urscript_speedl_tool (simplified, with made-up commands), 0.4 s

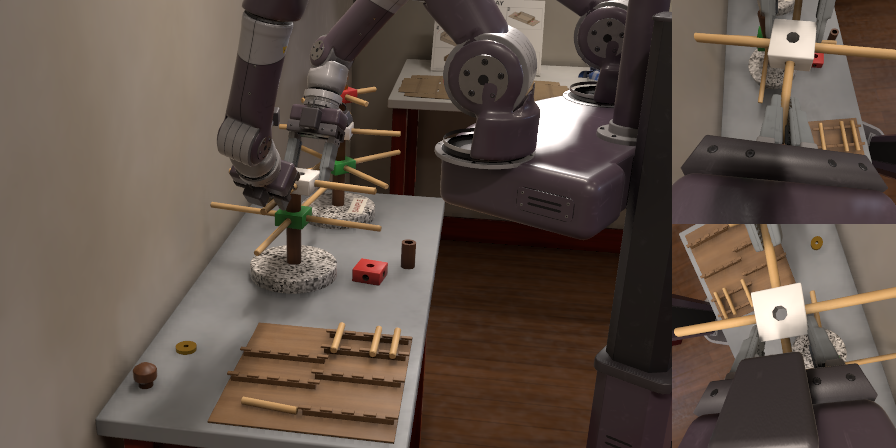R -47 509 1471, -19 87 -46, -93 -1 38, 57. L -90 511 1359, 16 67 72, 92 16 -36, 11. Base. Camera 763, 0 38 93, 100 -1 0

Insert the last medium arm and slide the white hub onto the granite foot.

right: speedl(in_tool([0.000, 0.000, 0.000, 0.00, 0.00, 0.00]), a=5)
right: rq_move(127)
left: speedl(in_tool([0.030, 0.001, 0.029, 0.00, 0.00, 0.00]), a=5)
left: rq_move(255)
set_base([0.000, 0.000, 0.000])
